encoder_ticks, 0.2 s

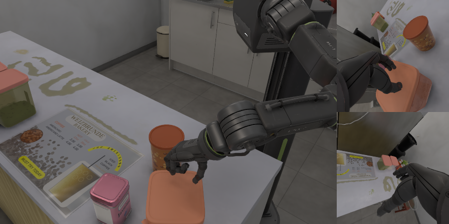R joints 157 7 -121 84 -56 71 -118, 475 30 1521, 0 0 -100, 100 0 0, 81, tips 13 -10 103, 18 89 104, 3 90 105, -11 90 102, -24 88 86. L joints -37 75 44 86 104 -68 -60, 406 566 1169, 7 11 -99, -78 62 1, 38, tips 13 -17 104, 19 -65 105, 5 -70 105, -8 -33 55, -18 -33 50. Torso joints 936. Camera 483 978 1652, -7 -80 -59, -100 9 0
3831,2129,676,3000,1415,2851,709,81,13,-10,103,18,89,104,3,90,105,-11,90,102,-24,88,86,1622,2896,2546,3023,3229,1277,1363,38,13,-17,104,19,-65,105,5,-70,105,-8,-33,55,-18,-33,50,936

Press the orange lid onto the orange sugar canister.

3832,2130,677,3001,1415,2852,709,81,13,-10,103,18,89,104,3,90,105,-11,90,102,-24,88,86,1646,2973,2461,2928,3304,1328,1427,45,12,-11,104,20,-68,105,5,-69,105,-9,-33,56,-18,-33,50,936
